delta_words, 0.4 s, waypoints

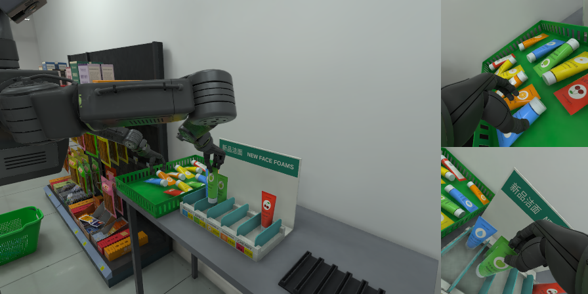R -22 329 827, 3 100 4, 69 -5 72, 3, tips 13 29 104, 20 45 105, 5 44 105, -9 36 47, -18 35 43. L -297 449 1096, 11 99 -9, -63 0 -77, 44, tips 12 -11 104, 20 -67 106, 5 -67 106, -8 -34 56, -18 -33 50. Base. Camera 535, 0 28 96, 100 -1 0

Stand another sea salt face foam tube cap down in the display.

R right 4 down 10 away 2 tipaway 0 close 3t502514495i498494498m500492496r500500500l500500500 L right 0 tipaway 0 close 1t500500500i500500500m500500500r500500500l500500500 B500500500
